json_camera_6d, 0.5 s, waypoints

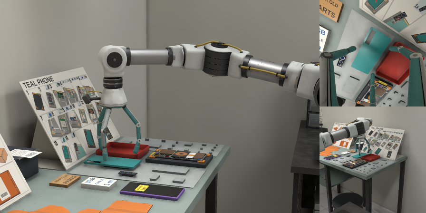R -143 141 1550, 0 98 19, 31 -18 93, 119, tips 0 -66 199, 57 33 200, -57 33 199. Base. Camera 476, 0 -98 -19
{"arm": {"position": [-0.143, 0.141, 1.550], "rotation": [-0.950, -0.059, 0.306, 0.312, -0.181, 0.933], "gripper": 0.119, "thumb": [0.000, -0.066, 0.199], "index": [0.057, 0.033, 0.200], "middle": [-0.057, 0.033, 0.199]}, "base": [0.000, 0.000, 0.000]}

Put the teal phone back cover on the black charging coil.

{"arm": {"position": [-0.143, 0.165, 1.555], "rotation": [-0.950, -0.060, 0.308, 0.313, -0.181, 0.932], "gripper": 0.119, "thumb": [0.000, -0.065, 0.200], "index": [0.056, 0.033, 0.199], "middle": [-0.056, 0.032, 0.200]}, "base": [0.000, 0.000, 0.000]}
